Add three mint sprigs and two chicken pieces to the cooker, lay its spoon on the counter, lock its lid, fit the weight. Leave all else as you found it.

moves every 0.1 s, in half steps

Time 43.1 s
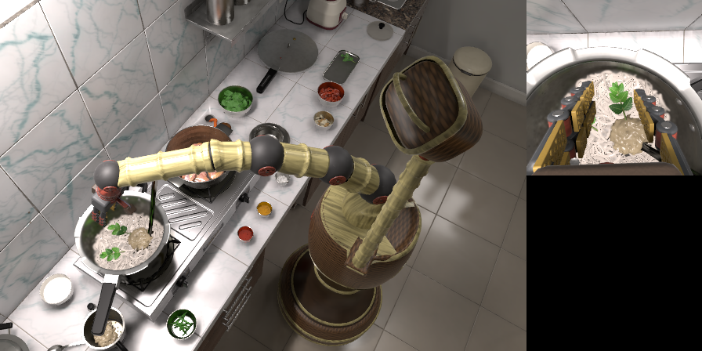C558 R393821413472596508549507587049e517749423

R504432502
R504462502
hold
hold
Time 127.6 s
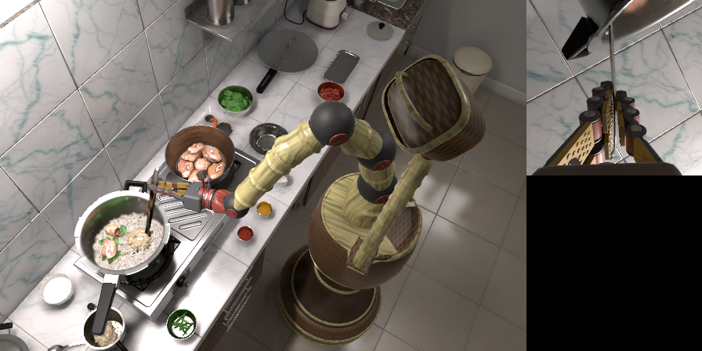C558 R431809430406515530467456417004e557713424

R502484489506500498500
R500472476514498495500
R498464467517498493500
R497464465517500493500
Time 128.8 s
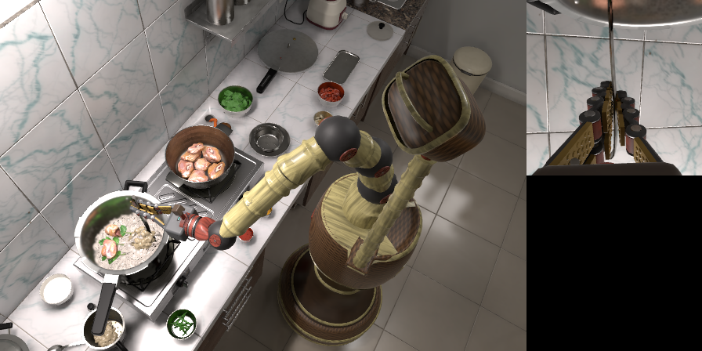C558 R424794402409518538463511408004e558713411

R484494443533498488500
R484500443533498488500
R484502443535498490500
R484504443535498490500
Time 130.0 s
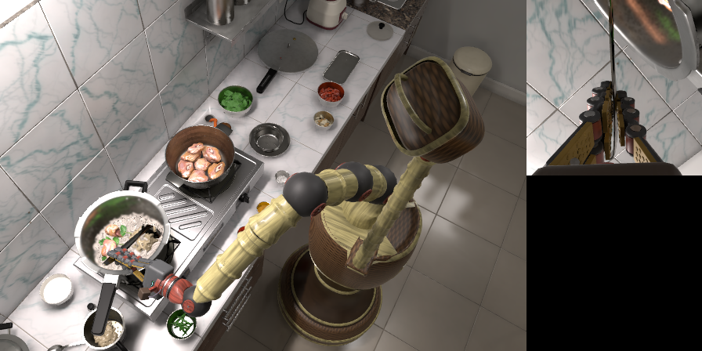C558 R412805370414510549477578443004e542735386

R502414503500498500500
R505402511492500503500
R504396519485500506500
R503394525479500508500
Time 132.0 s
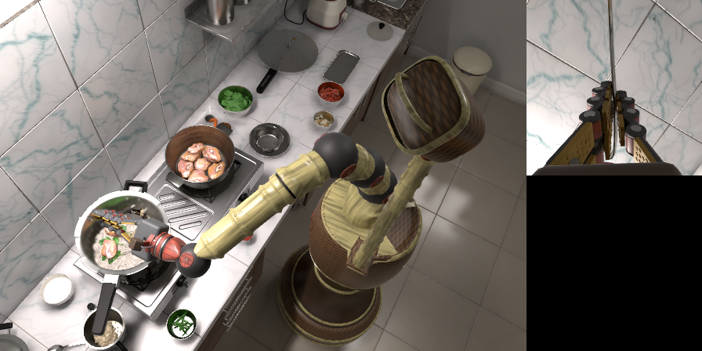C558 R412760379412514546470557424004e557715402

hold
hold
hold
hold
R504522495506500498500
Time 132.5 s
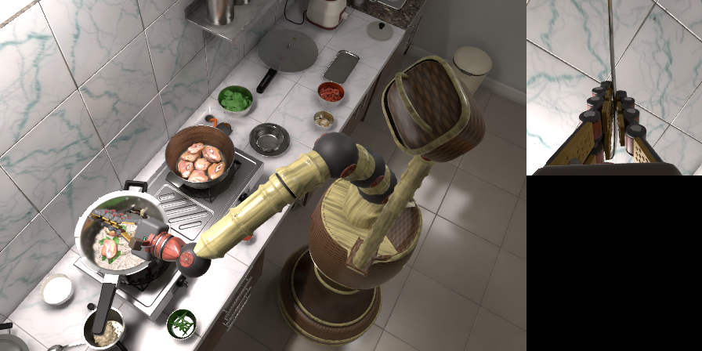C558 R412760379412514546470557424004e557715402

R504550488512500496500
R500574480518500494500
R499578478520500493500
R502584479521500492500
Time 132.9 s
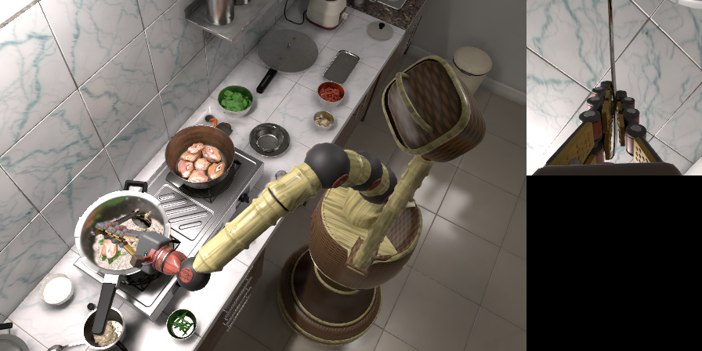C558 R412775376413513547472567431004e552721396

R503580480520500493500
R503566483515500494500
R505560489511500495500
R513590498508498497500
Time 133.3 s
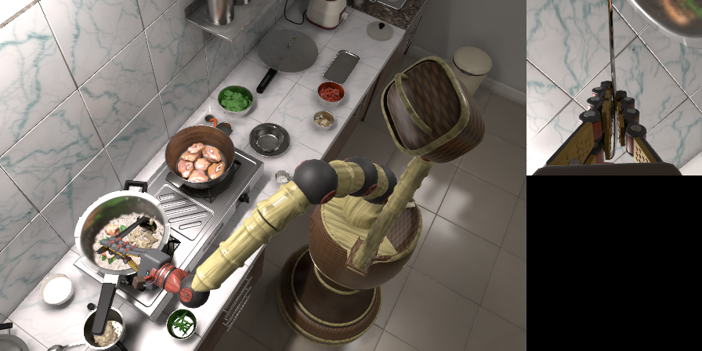C558 R412790372414512549476576439004e546728390

R519622506
R515592507
R507526503
R504460502498502497500
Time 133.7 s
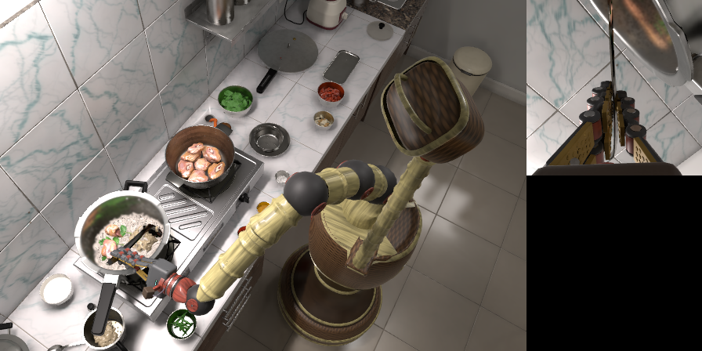C558 R413808372413510548476577441004e542735387

R503424505496502498500
R500410507494502502500
R499420508492500503500
R498418511489500505500
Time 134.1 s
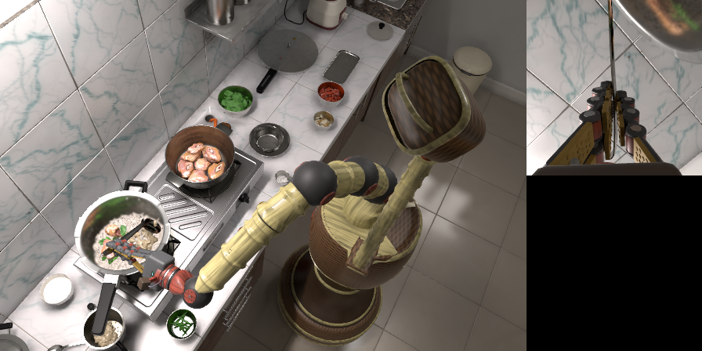C558 R413793373414512549476574438004e547728391

R500408517486500508500
R506404525480500509500
R509406533475500510500
R511406536473500510500
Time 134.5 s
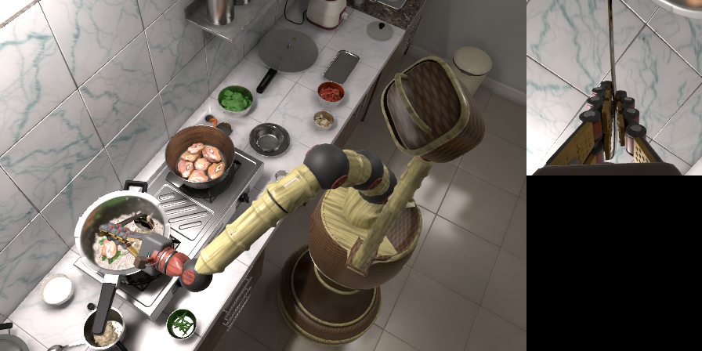C558 R413774378413514547471563428004e554719398

R510412535475500510500
R508424529480500509500
R508442521485500506500
R505466511491500504500
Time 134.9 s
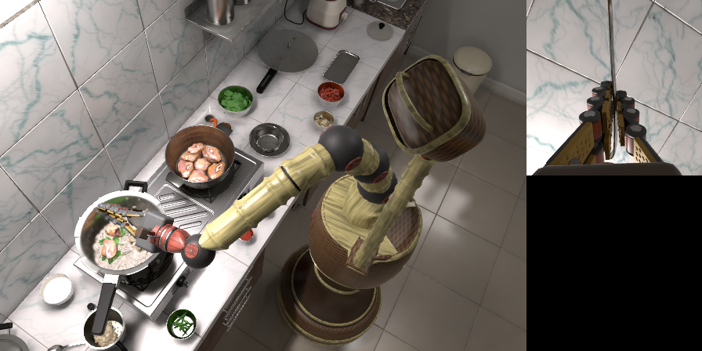C558 R415759384412515544468548419004e561712405

R503486505
hold
hold
hold
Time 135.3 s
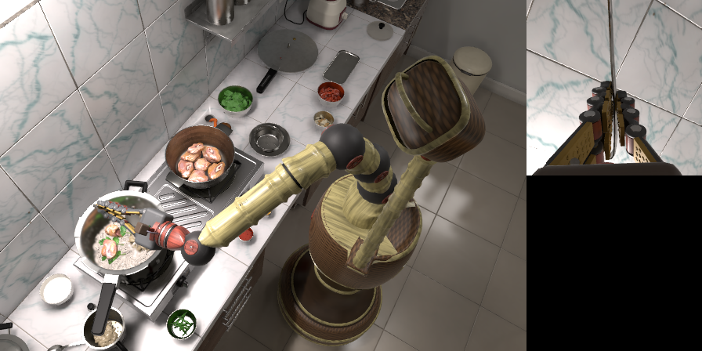C558 R414758384412515544467547418004e561712406

hold
R505494504
hold
hold
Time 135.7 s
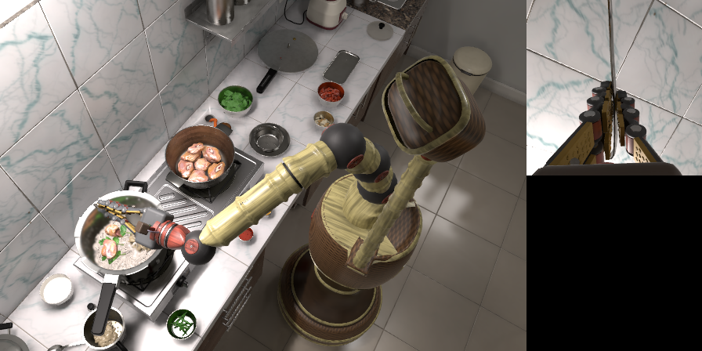C558 R415758385412515544467547418004e561712406

hold
hold
R504494502
hold
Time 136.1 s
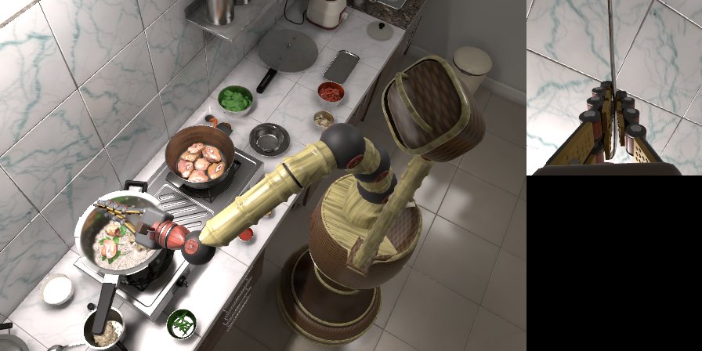C558 R415758385412515544467547418004e561712406

hold
hold
hold
hold
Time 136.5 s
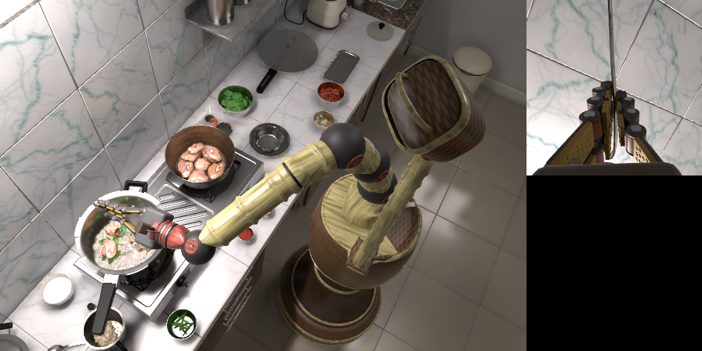C558 R414758385412515544467547418004e561712406

hold
hold
hold
hold
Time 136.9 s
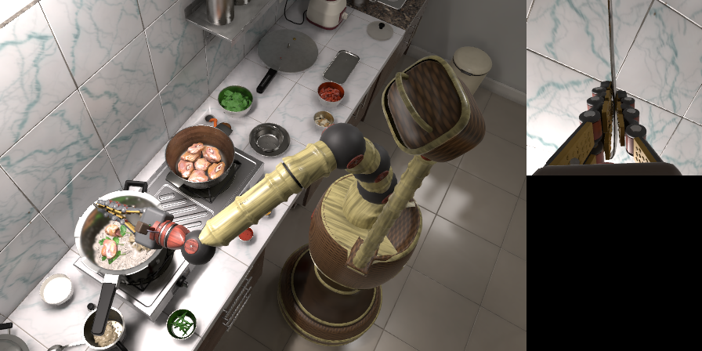C558 R414758385412515544467547418004e561712406

hold
hold
hold
hold
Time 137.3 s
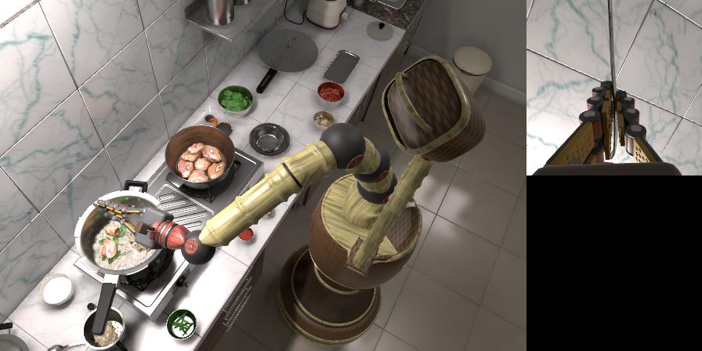C558 R414758385412515544467547418004e561712406

hold
hold
hold
hold
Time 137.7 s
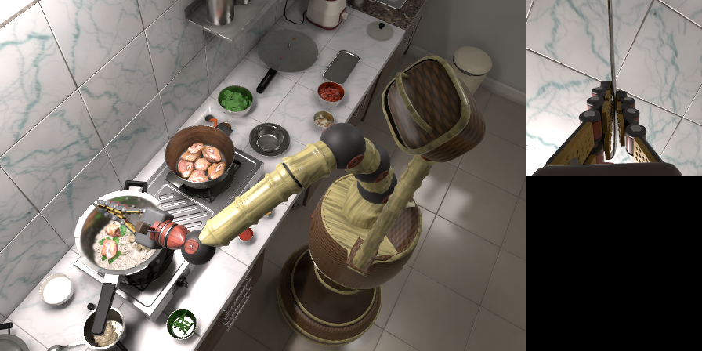C558 R414758385412515544467547418004e561712406

hold
hold
hold
hold
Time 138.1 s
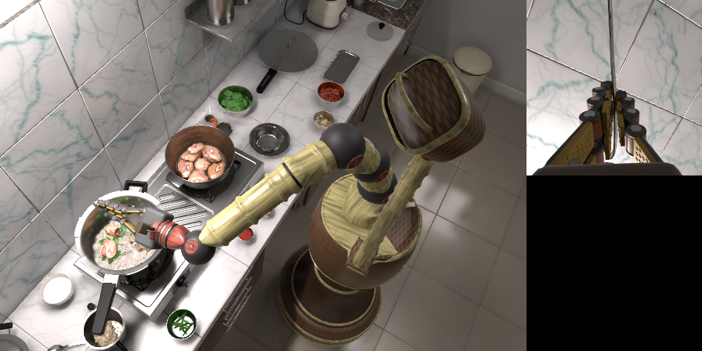C558 R414758385412515544467547418004e561712406

hold
hold
hold
hold
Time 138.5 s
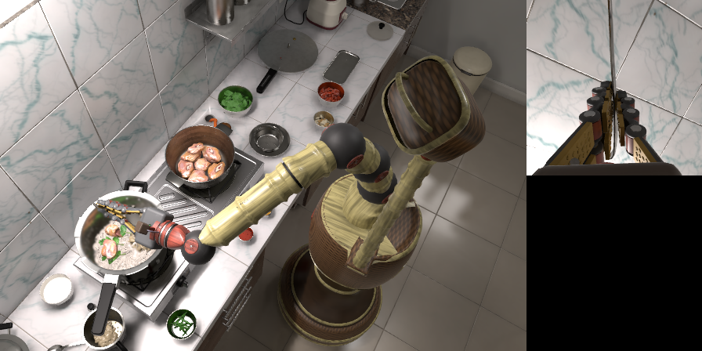C558 R414758385412515544467547418004e561712406

hold
hold
hold
hold
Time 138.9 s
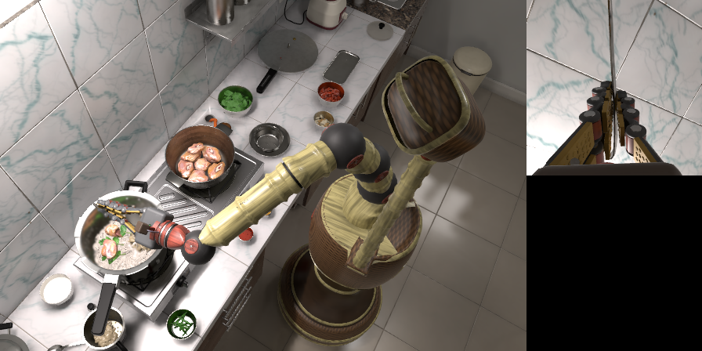C558 R414758385412515544467547418004e561712406

hold
hold
hold
hold
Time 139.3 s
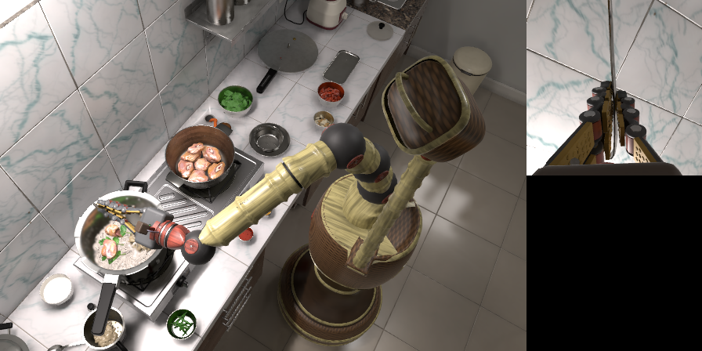C558 R414758385412515544467547418004e561712406

hold
hold
hold
hold
